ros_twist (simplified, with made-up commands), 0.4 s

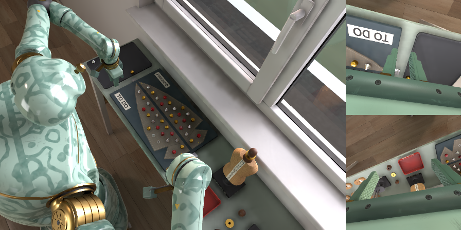R 342 -298 1094, 0 0 -100, 0 100 0, 110. L 351 323 850, 0 1 -100, -18 98 1, 25. Base. Camera 202 -416 1847, 27 42 -87, 90 -44 7

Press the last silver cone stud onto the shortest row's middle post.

right_twist: {linear: {x: 0.000, y: 0.000, z: 0.000}, angular: {x: 0.00, y: 0.00, z: 0.00}}
right_gripper: {position: 0.110}
left_twist: {linear: {x: -0.050, y: 0.217, z: -0.001}, angular: {x: 0.00, y: 0.00, z: 0.00}}
left_gripper: {position: 0.025}
cmd_vel: {linear: {x: 0.000, y: 0.000}, angular: {z: 0.000}}
